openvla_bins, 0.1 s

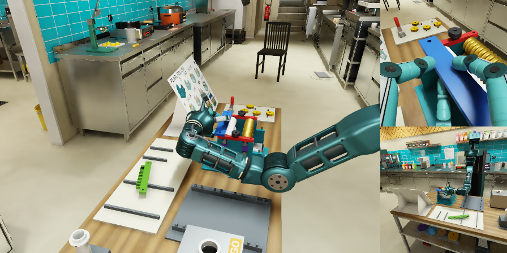R 113 -22 993, 68 -10 73, 54 75 -40, 27, tips 0 -22 152, 19 11 152, -19 11 152. Base. Camera 603, -3 -88 -47

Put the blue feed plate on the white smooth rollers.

128 128 128 128 128 128 47 128 128 128 128 128 128 128 128 128 128 128 128
